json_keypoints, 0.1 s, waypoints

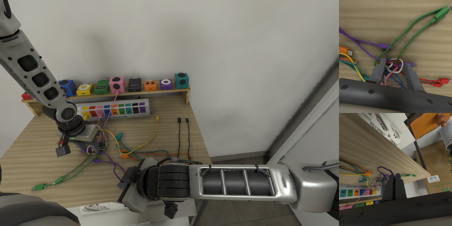R 222 228 74, -5 72 -69, -100 -7 0, 2. L 284 441 33, 8 3 -100, -30 95 1, 43. Base. Head 25 42. Camera 116 35 505, 67 31 -67, 42 -91 0
{"right": {"points": [227.3, 142.0, 157.4, 233.0, 229.1, 74.4, 210.7, 227.6, 74.3]}, "left": {"points": [275.4, 437.2, 152.6, 275.0, 471.1, 33.3, 294.0, 411.1, 32.8]}, "base": [0.0, 0.0, 0.000], "head": [0.435, 0.734]}

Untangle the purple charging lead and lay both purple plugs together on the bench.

{"right": {"points": [228.2, 142.3, 158.2, 231.7, 228.8, 74.4, 211.6, 227.3, 74.6]}, "left": {"points": [275.1, 437.6, 152.6, 274.6, 471.5, 33.3, 293.6, 411.5, 32.8]}, "base": [0.1, -0.1, 0.000], "head": [0.424, 0.732]}
